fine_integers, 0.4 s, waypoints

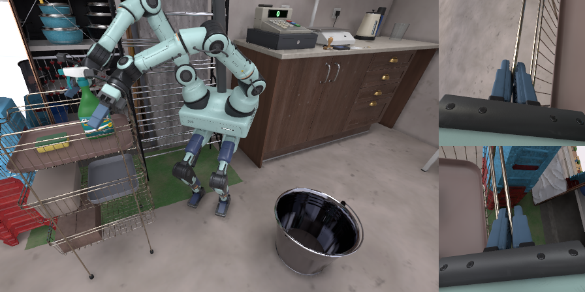R 305 -518 801, 27 -68 -68, -63 -66 41, 10. L 483 -202 807, 80 -10 -59, -53 -55 -64, 10. Camera 903 351 1133, -79 -26 -56, -34 94 4
30526,-51841,80110,23105,-7135,6601,1001,48265,-20199,80733,-21969,12420,-11881,1036

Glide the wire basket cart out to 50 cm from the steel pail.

40158,-36582,80088,23240,-6885,6740,0,56869,-4295,82093,-22002,12082,-11794,47
